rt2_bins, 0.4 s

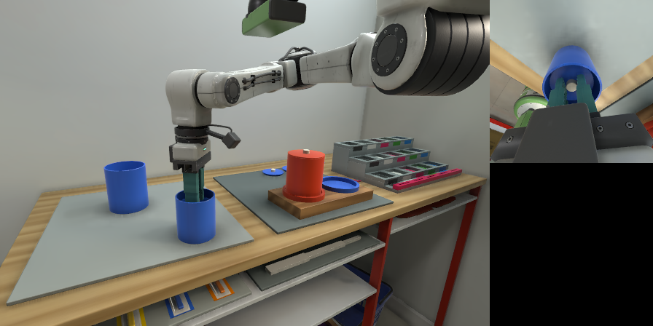R 582 282 98, 0 0 -100, 87 -50 0, 19. Base. Camera 65 364 316, 90 -34 -26, -35 -94 2

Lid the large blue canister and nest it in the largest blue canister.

0 129 127 141 128 128 128 202 128 128 128
